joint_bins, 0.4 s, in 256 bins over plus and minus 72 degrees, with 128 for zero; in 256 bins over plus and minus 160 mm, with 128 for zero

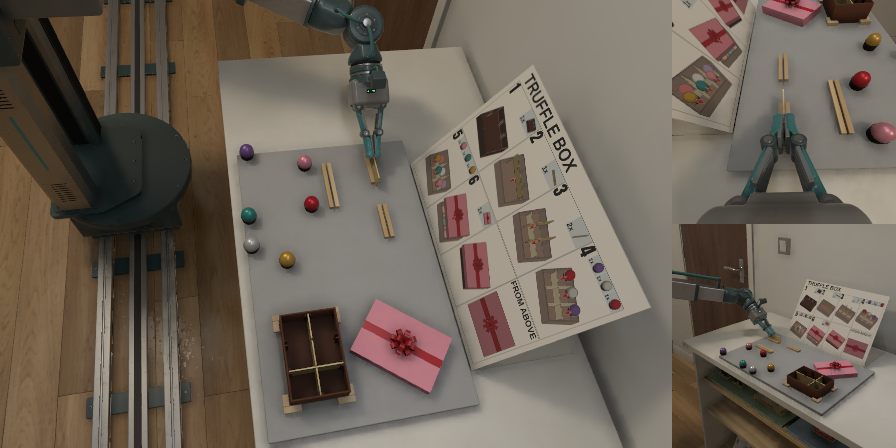R joints 25 77 107 98 -58 -62 -93, 636 -462 52, 0 -82 -57, -100 0 0, 1. Torso joints 642. Camera 388 -1014 837, 17 45 -88, 98 -18 9

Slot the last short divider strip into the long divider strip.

135 130 113 113 114 147 127 0 128
